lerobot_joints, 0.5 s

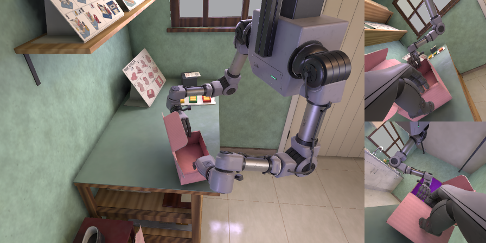R joints -2 22 100 100 -87 -82, 364 -147 908, 1 66 -75, 1 75 66, 18, tips 15 36 123, 23 71 125, 5 67 125, -13 68 123, -34 77 109. L joints -4 5 114 65 -99 -71, 351 102 899, 0 -38 -92, 1 92 -38, 30, tips 15 -24 125, 23 -70 125, 5 -69 125, -13 -70 122, -33 -71 109. Torso joints 532. Base. Camera 615 743 1653, -20 -79 -58, -96 28 -4
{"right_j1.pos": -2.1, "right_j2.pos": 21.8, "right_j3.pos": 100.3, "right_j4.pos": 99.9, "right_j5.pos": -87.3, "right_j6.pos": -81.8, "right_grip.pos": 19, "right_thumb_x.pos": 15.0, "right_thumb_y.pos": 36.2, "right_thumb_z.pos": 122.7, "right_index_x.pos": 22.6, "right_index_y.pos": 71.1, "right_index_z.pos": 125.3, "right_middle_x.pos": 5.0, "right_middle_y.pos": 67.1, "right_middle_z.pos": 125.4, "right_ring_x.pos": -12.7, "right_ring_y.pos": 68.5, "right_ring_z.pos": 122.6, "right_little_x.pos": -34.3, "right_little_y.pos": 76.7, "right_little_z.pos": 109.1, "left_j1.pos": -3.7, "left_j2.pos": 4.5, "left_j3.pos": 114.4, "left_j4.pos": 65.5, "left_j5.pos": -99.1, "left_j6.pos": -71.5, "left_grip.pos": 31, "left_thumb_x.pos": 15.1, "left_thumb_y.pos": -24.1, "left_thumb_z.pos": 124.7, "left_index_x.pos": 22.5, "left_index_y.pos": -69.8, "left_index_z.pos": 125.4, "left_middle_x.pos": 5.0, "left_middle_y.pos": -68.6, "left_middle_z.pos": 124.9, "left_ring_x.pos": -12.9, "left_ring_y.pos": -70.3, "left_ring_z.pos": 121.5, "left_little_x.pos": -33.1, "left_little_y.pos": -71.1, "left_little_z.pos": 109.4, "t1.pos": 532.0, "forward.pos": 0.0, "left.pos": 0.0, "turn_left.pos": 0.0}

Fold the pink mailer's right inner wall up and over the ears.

{"right_j1.pos": -1.3, "right_j2.pos": 20.3, "right_j3.pos": 94.7, "right_j4.pos": 99.2, "right_j5.pos": -88.1, "right_j6.pos": -86.4, "right_grip.pos": 0, "right_thumb_x.pos": 16.5, "right_thumb_y.pos": 45.4, "right_thumb_z.pos": 119.9, "right_index_x.pos": 21.6, "right_index_y.pos": 64.1, "right_index_z.pos": 123.1, "right_middle_x.pos": 5.0, "right_middle_y.pos": 62.0, "right_middle_z.pos": 123.4, "right_ring_x.pos": -12.7, "right_ring_y.pos": 63.5, "right_ring_z.pos": 120.7, "right_little_x.pos": -34.0, "right_little_y.pos": 74.3, "right_little_z.pos": 109.1, "left_j1.pos": -3.5, "left_j2.pos": 5.4, "left_j3.pos": 116.9, "left_j4.pos": 66.2, "left_j5.pos": -99.9, "left_j6.pos": -68.8, "left_grip.pos": 15, "left_thumb_x.pos": 15.2, "left_thumb_y.pos": -23.9, "left_thumb_z.pos": 124.7, "left_index_x.pos": 22.2, "left_index_y.pos": -69.4, "left_index_z.pos": 125.6, "left_middle_x.pos": 5.0, "left_middle_y.pos": -55.6, "left_middle_z.pos": 119.1, "left_ring_x.pos": -12.8, "left_ring_y.pos": -70.2, "left_ring_z.pos": 122.0, "left_little_x.pos": -33.0, "left_little_y.pos": -71.0, "left_little_z.pos": 108.9, "t1.pos": 532.0, "forward.pos": 0.0, "left.pos": 0.0, "turn_left.pos": 0.0}
